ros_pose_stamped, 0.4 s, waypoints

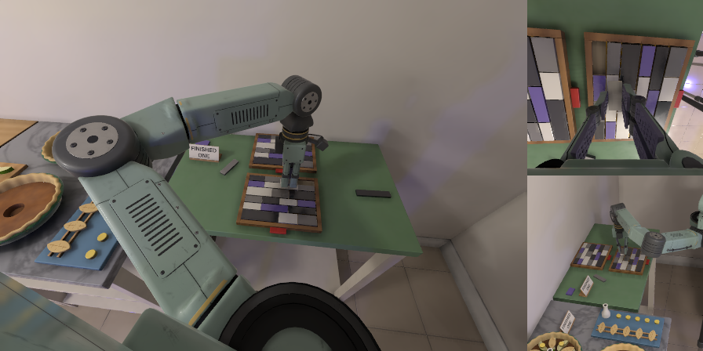R 627 106 860, -7 -2 -100, -95 -31 8, 21. Base. Head 22 48. Camera 229 29 1314, 62 25 -74, 37 -93 0
pose: {position: {x: 0.6265, y: 0.1055, z: 0.8602}, orientation: {x: 0.808, y: -0.588, z: -0.023, w: 0.030}}
gripper: {position: 0.0215}
base: {forward: 0.0000, left: 0.0000, turn_left: 0.000}
head: {pan: 0.377, tilt: 0.838}

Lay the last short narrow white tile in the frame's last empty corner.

pose: {position: {x: 0.6668, y: 0.0611, z: 0.8494}, orientation: {x: 0.796, y: -0.604, z: -0.025, w: 0.034}}
gripper: {position: 0.0157}
base: {forward: -0.0002, left: 0.0001, turn_left: 0.000}
